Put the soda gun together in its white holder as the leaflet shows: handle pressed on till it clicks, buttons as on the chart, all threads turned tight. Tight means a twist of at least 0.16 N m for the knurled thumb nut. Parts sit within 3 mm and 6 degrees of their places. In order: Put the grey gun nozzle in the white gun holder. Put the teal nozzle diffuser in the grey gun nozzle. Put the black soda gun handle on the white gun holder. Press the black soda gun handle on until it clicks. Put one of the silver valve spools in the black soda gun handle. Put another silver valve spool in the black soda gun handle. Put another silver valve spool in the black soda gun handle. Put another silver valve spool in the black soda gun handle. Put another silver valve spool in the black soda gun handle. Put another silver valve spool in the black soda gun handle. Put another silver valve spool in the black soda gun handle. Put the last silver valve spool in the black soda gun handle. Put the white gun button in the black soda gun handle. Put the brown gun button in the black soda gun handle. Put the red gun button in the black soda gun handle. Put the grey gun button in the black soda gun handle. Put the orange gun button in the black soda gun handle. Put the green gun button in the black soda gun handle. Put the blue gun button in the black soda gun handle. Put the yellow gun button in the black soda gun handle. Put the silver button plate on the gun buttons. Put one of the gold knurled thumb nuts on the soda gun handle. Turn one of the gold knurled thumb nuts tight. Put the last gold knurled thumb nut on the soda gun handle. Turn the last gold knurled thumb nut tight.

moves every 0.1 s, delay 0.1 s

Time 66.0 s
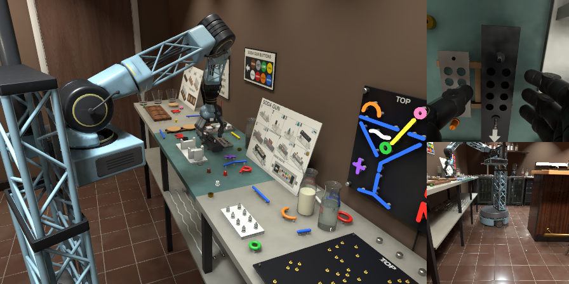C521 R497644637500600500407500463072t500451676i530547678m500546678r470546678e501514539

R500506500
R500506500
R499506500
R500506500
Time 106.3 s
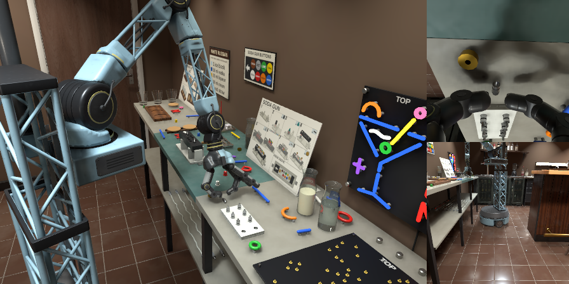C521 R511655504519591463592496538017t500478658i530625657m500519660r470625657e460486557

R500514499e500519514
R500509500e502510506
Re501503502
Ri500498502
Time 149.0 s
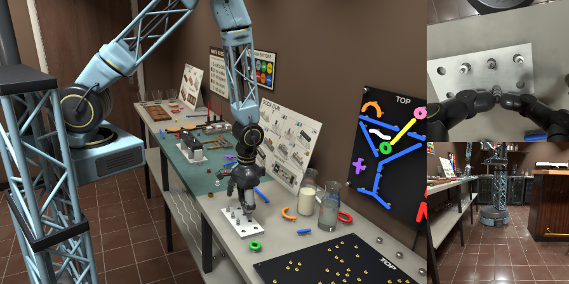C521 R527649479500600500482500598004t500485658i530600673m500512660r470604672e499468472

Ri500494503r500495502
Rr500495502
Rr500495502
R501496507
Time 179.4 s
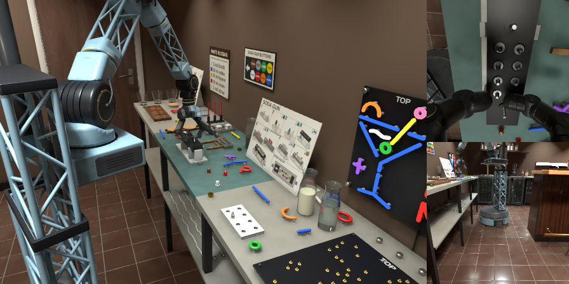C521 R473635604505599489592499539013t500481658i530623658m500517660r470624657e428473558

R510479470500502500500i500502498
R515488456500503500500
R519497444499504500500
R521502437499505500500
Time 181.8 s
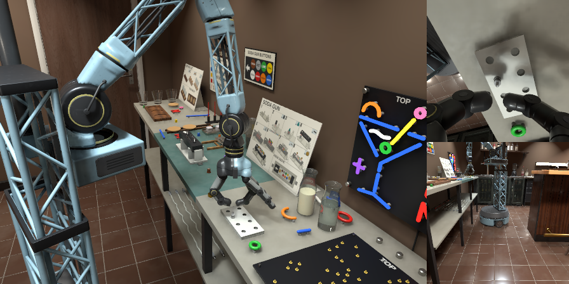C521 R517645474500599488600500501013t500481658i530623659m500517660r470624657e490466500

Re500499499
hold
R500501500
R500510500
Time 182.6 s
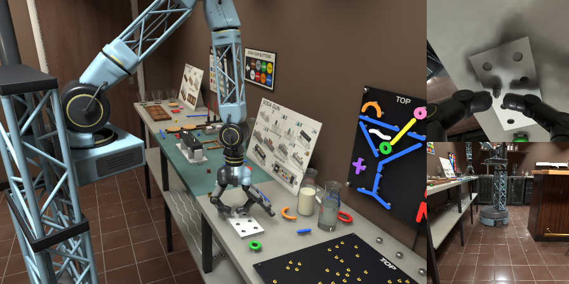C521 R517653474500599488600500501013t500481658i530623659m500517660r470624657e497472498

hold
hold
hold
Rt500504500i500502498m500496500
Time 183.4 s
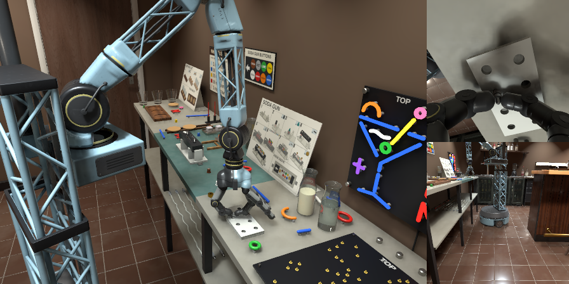C521 R517654474500599488600500501007t500484658i530622660m500514661r470624657e498472497

Rt500501498i500499501m500495497r500494505
Rt500502498i500496504r500493506
Rt500503498i500494504m500496498r500492506
Rt500503499i500495504r500492506
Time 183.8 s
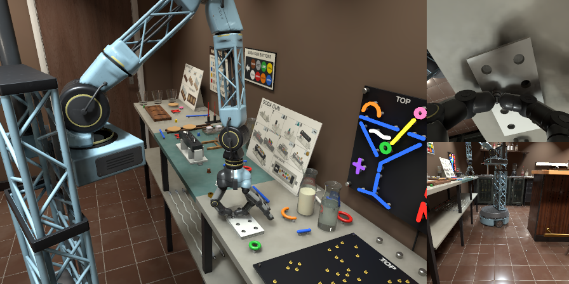C521 R517654474500599488600500501005t500484657i530617663m500512659r470618662e498472497

Ri500493505r500492506
Ri500492505m500496498r500492505
R500498500i500492505m500495498r500492505
R500494500t500503499i500492505r500492505
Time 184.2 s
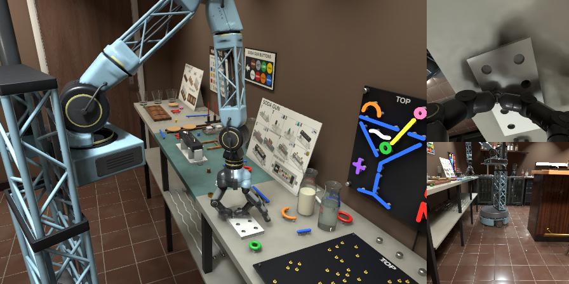C521 R517654474500599488600500501005t500484657i530608669m500512659r470608669e497472497

R500489500i500492505r500492505
R500485500i500492505r500492505
R500488500t500504498r500492504
R500494500
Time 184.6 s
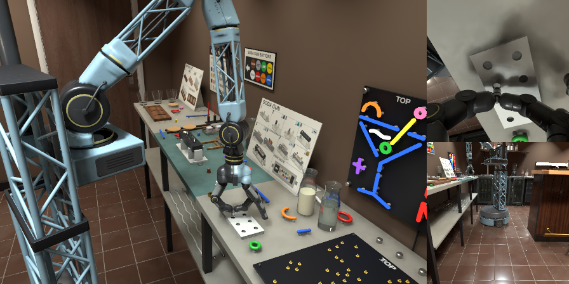C521 R517649474500599488600500501004t500484658i530600674m500512660r470599675e493468498

hold
hold
hold
R500493511
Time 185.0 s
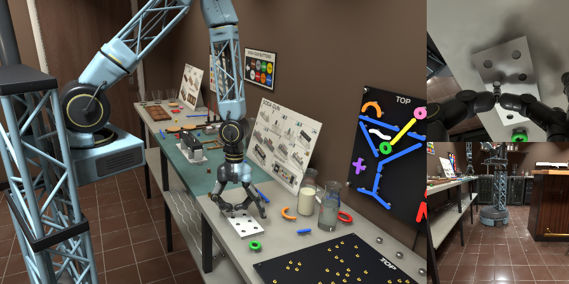C521 R517649474500599488600500501004t500484657i530599675m500512660r470596676e493468498

R500488524
R500486539
R499490548e476495537
R499492557500499500500e475496535
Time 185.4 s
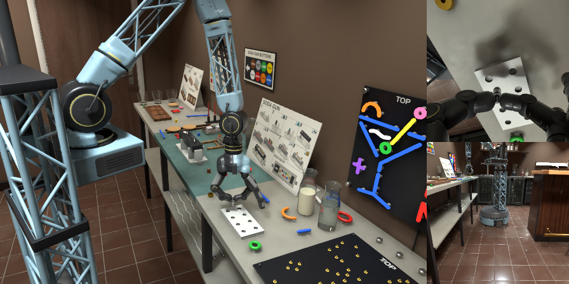C521 R517644488500599488600500501004t500484657i530599675m500512660r470596676e484465510

R498492564e475496531
R494491567e474496528
R492491565500499500500e473498530
R488492563e469500533
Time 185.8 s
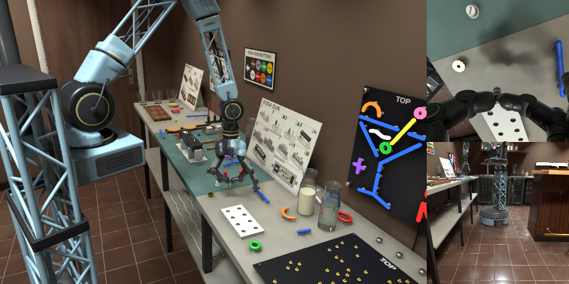C521 R515641514501599488600500502004t500484657i530599675m500512660r470596676e473464523

R484492564e466501534
R482492566e465501532
R481491565500499500500
R481492565
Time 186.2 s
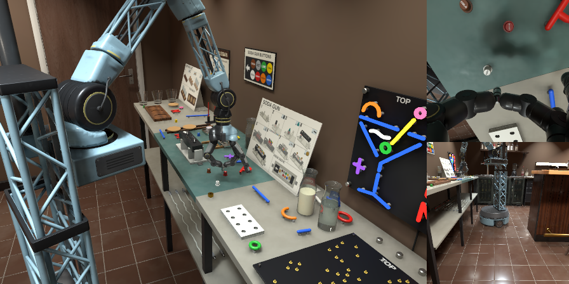C521 R508637541501599488600499503004t500484657i530599675m500512660r470596676e458465537

R481492565
R481491565501499501500
R480491564
R477491562500499500500
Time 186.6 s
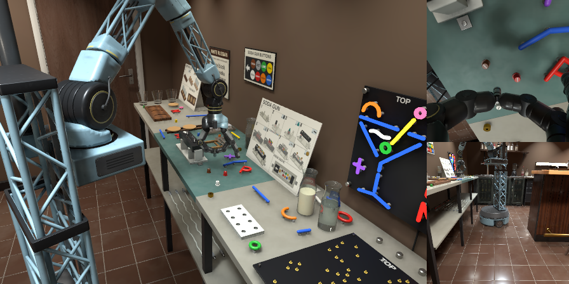C521 R499633571500599488600500504004t500484657i530599675m500512660r470596676e445467547

R473492562500499500500
R470492560
R468492557
R469495550
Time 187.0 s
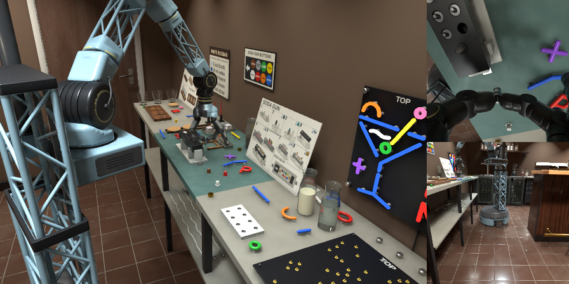C521 R488630592501599488600500505004t500484657i530599675m500512660r470596676e433470555

R472498544501499500500
R479504532
R486509521
R494509511
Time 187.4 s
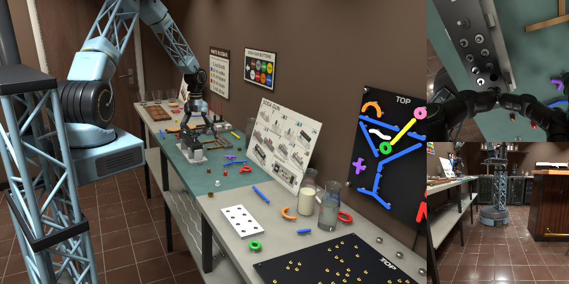C521 R479631606501599488600499506004t500484657i530599675m500512660r470596676e427475560

R498504504
hold
hold
hold
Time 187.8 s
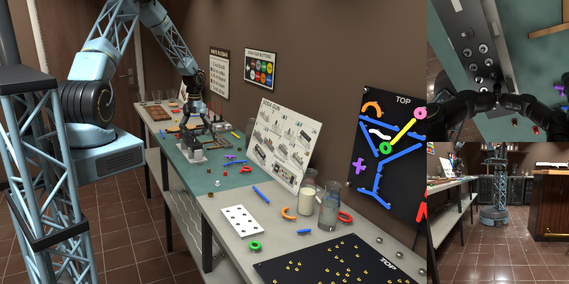C521 R478632607501599488600500506004t500484657i530599675m500512660r470596676e427475561

hold
R500501500
R500503500
R501505500
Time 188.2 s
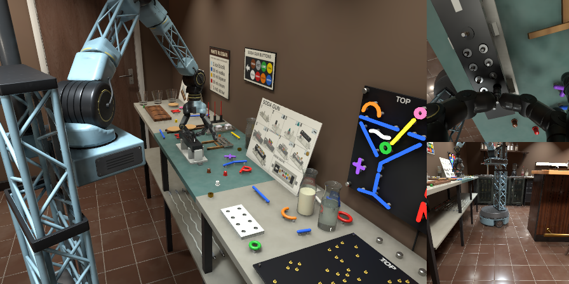C521 R478633607501599488600500506004t500484657i530599675m500512660r470596676e427476561

R501505500
R500505499
R500504499
R500505500
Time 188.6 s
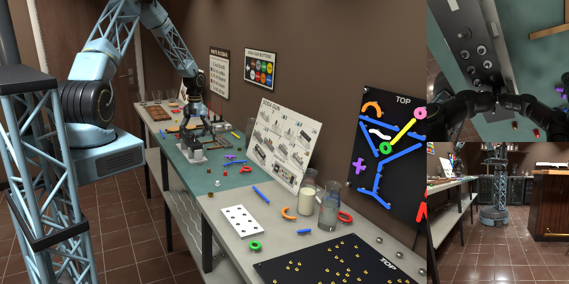C521 R478635607501599488600500506004t500484657i530599675m500512660r470596676e427477562

R500505500
R500505500
hold
hold
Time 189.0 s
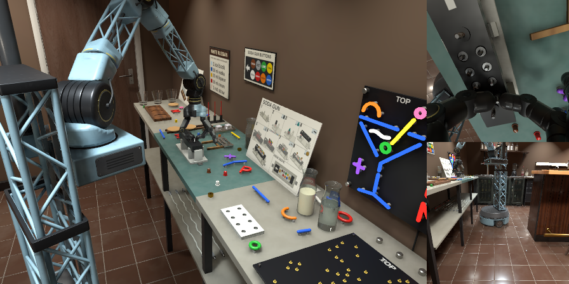C521 R478637607501599488600500506004t500484657i530599675m500512660r470596676e428478563

hold
Rt500502499m500497499r500499500
Rt500501500m500499500r500499500
Rt500499500m500501500r500501500
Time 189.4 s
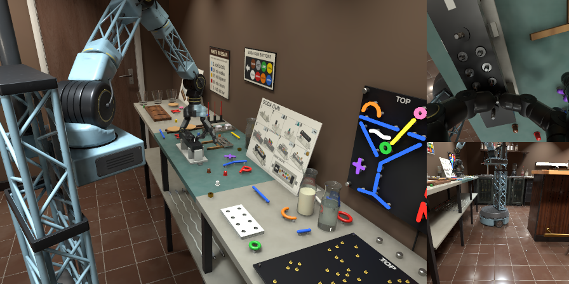C521 R478637607501599488600500506004t500484657i530599675m500512660r470595676e428478563

Rr500501500
Rt500498500m500502500
Rt500497500i500507496m500504500r500508496
Rt500497500i500514491m500504500r500517490
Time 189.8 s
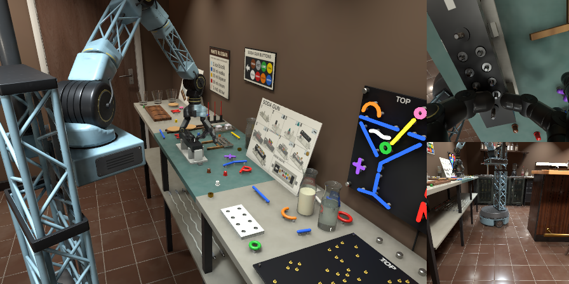C521 R478637607501599488600500506008t500483658i530600675m500514660r470597675e428478563

Ri500515491r500522486
Ri500514490
Ri500512490r500512491
Ri500509492r500507494
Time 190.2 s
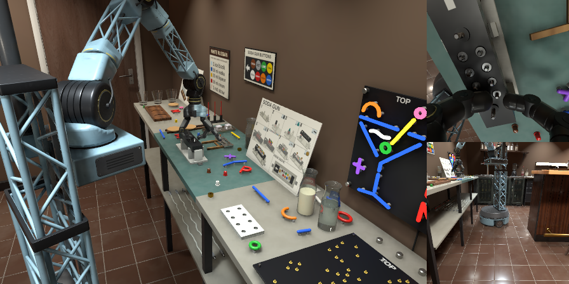C521 R478637607501599488600500506013t500481657i530617663m500517660r470619662e428478563

Ri500507494r500505496
hold
hold
R499494491t500497501m500503500
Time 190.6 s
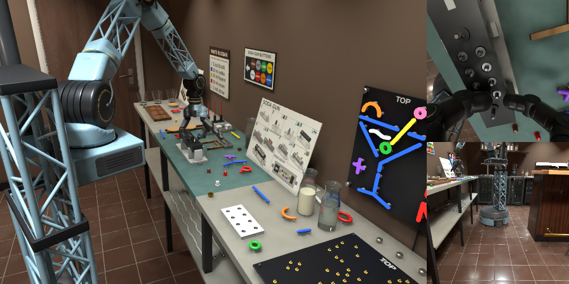C521 R478637607501599488600500506013t500481657i530624657m500517660r470624657e428478563

R498489481
R496492467501500500500t500496501m500503500r500500499
R497500456501499500500t500498500
R501507446502499500500r500501499
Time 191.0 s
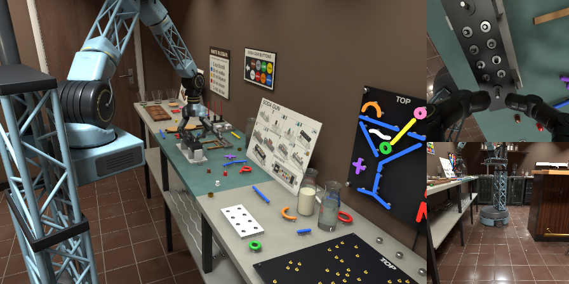C521 R477635595501599490600499506019t500478658i530624657m500520660r470623658e429471557

R507510439503499500500
R513511437503499501500
R518511439503499501500e534491478
R523512440503499501500e532496482
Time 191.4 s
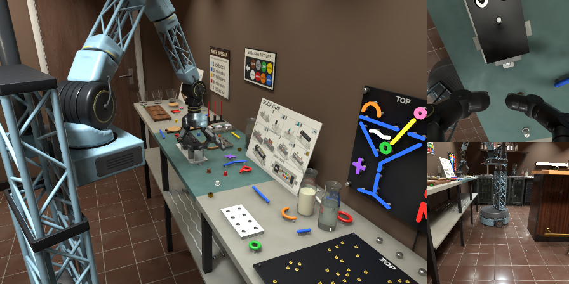C521 R482639571501600494600500508019t500478658i530624657m500520660r470625657e441465547

R526511439503499500500e533499483
R531511442503499500500e538501482
R536511446e542504481
R537512455502499500500e544507479
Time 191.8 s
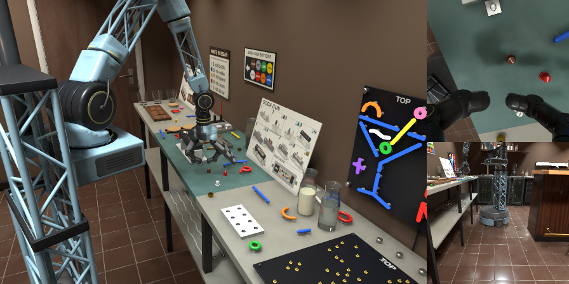C521 R494644547500600498600500509019t500478658i530624657m500520660r470625657e456466540

R534512464e543508477
R526513475501500500500e537510481
R517515485e530511487
R508511493e518508494
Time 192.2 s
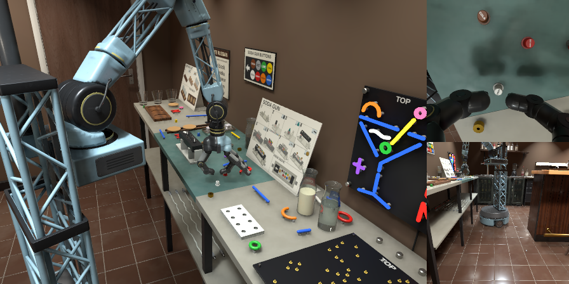C521 R506650536500600500600500510019t500478658i530624657m500520660r470625657e472470532

Re507503498
hold
hold
R498507499
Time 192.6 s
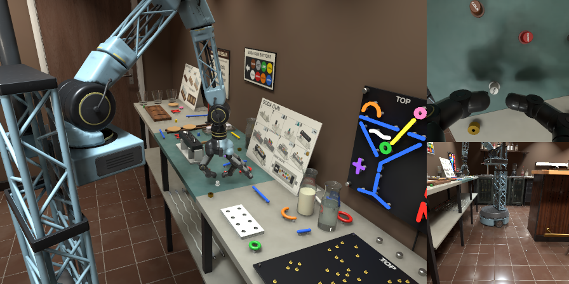C521 R506651535500600500600500510019t500478658i530624657m500520660r470625657e474470532

R497513497
R497516497
R498513498
R499508499
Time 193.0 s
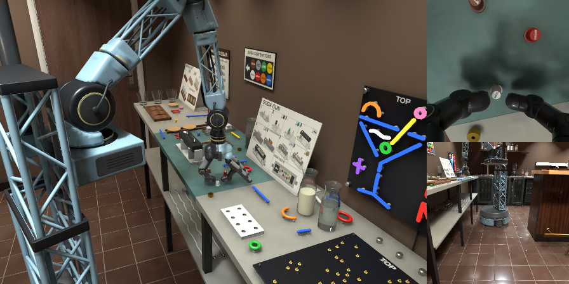C521 R505656534500600500600500510019t500478658i530624657m500520660r470625657e480474531

hold
hold
hold
Rt500504500m500496500
Rt500505500m500495500
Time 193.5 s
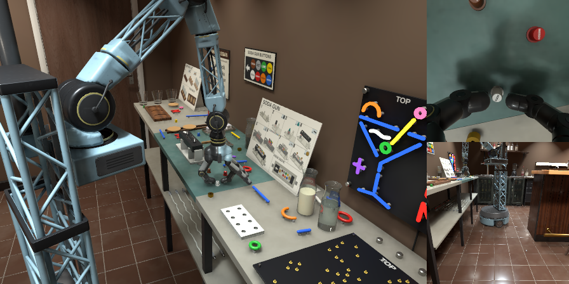C521 R505657534500600500600500510018t500478658i530624657m500520660r470625657e480475530

Rt500505500m500495500
Rt500504500m500495500
Rt500503500m500495500
Rt500499500m500499500
Rt500500499i500498502m500497498r500498502
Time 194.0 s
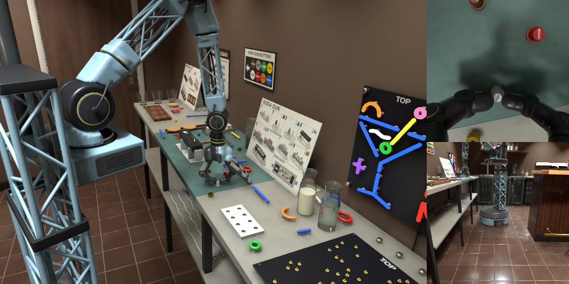C521 R505657534500600500600500510009t500482658i530624657m500515661r470625657e480475530

Rt500501498i500493506m500495497r500493506
Ri500493506m500496497r500493506
Rt500503498i500492506m500496498r500492506
Rt500503499i500492506r500492506
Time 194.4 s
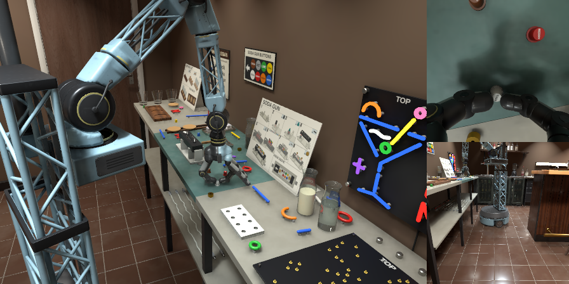C521 R505657534500600500600500510008t500482657i530617663m500513659r470618663e480475530

Ri500492506m500495498r500492506
Rt500504498i500492505r500492505
R500493501i500492505r500492505
R499480503i500492505r500492505
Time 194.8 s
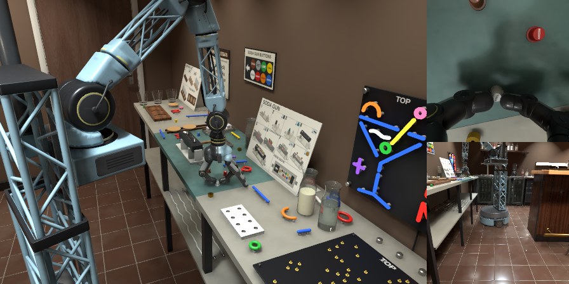C521 R505656534500600500600500510007t500482657i530607670m500513660r470608669e480474530

R496468508500499500500i500492505r500492505
R492463516500498500500i500492504r500492504e453476512
R487466527500497500500e451479514
R482473539500496500500e456485514
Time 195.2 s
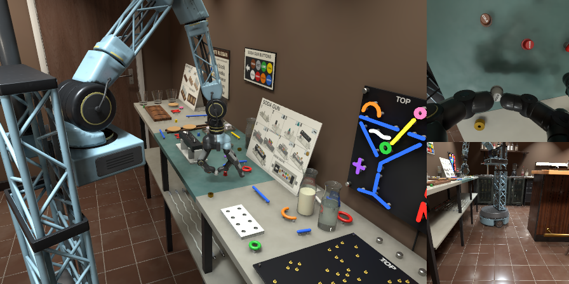C521 R502642541500600501599500512007t500482657i530598675m500513660r470598675e463465533

R478480549499495500500i500497501r500496502e462490516
R476485554499494500500e462496520
R475487558500494500500
R473487559500494500500
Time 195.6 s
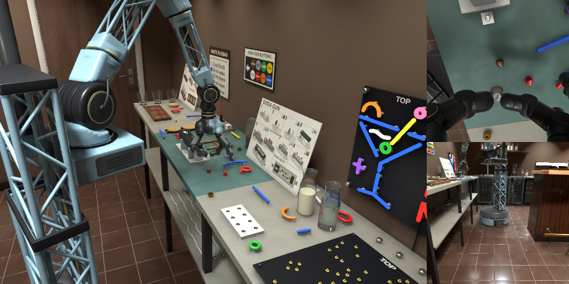C521 R492635562500600500598500520007t500482657i530595676m500513660r470595676e447462540

R473486560500493500500
R473487561500492500500
R473487560500493500500
R473487560500493500500
